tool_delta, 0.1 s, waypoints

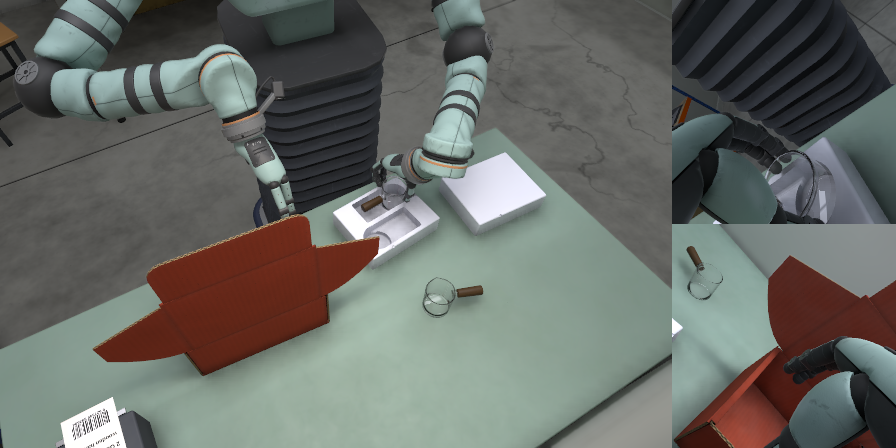R -109 607 483, 0 100 0, 48 0 -87, 81, tips 13 -10 103, 18 89 104, 3 90 105. L 103 741 610, -1 100 -1, 71 0 -71, 52, tips 13 -7 105, 18 -72 105, 3 -72 106. Base. Camera 800, -2 82 58, 100 2 0

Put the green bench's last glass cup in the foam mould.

R501500500500501500500t500500500 L500500500499501500509t500506500i500497500m500495500 B500501500
